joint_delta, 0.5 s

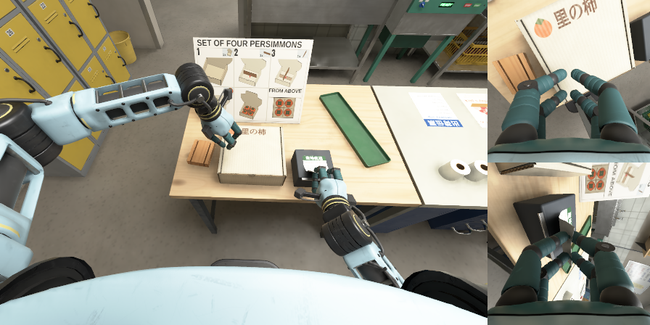R joints -37 28 -18 140 -35 -53 53, 394 -220 120, 86 -11 -50, 50 -7 86, 0, tips 19 -8 132, 19 7 132, -19 9 133, -19 -7 132. L joints 76 37 -86 101 -102 72 -51, 483 61 155, 11 -24 -96, -44 -88 17, 5, tips 19 10 131, 19 -10 131, -19 -10 131, -19 10 131. Torso joints 751. Base. Camera 119 2 636, 51 2 -86, 3 -100 0

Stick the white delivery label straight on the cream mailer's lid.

R700414387510526303379500t500504497i500489495m500489494r500508495 L464502567365645480519499t500500500i500499500m500499500r500500500 B500500500
